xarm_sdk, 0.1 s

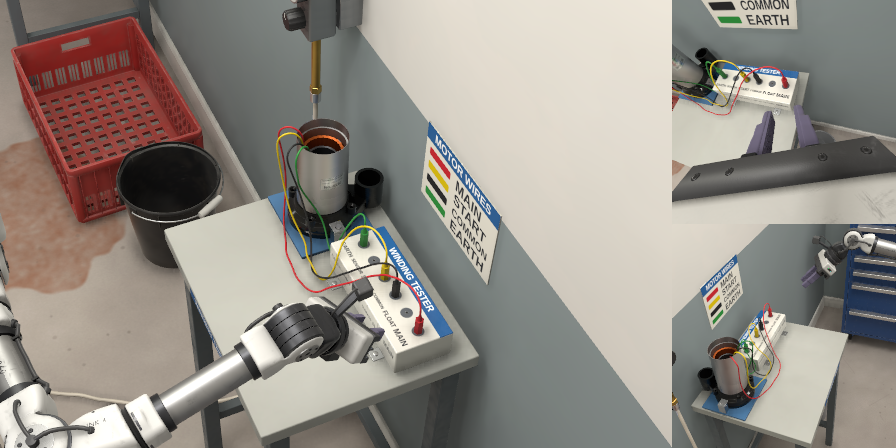R 821 -160 208, 58 45 -68, 61 -79 0, 28. Camera 549 -1136 1547, 15 66 -74, 98 -19 2
arm.set_servo_cartesian([821.1, -159.6, 207.9, -180.0, -47.4, 37.7])
arm.set_gripper_position(219)

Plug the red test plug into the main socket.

finish()
